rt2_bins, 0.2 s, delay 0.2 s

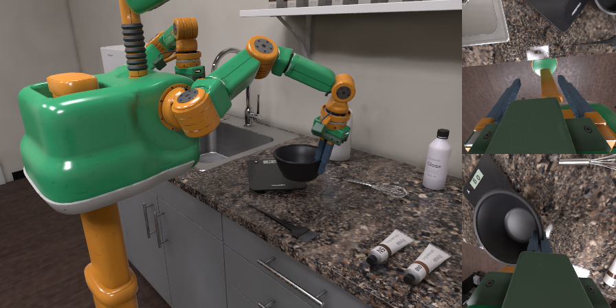R 426 -209 105, 4 26 -96, 12 -96 -26, 4. L 226 68 233, 0 -1 -100, 0 -100 1, 80. Camera -282 -721 493, 58 72 -37, 77 -64 -4

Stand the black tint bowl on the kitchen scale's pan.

0 139 160 127 128 128 155 249 128 128 128 128 128 128 0
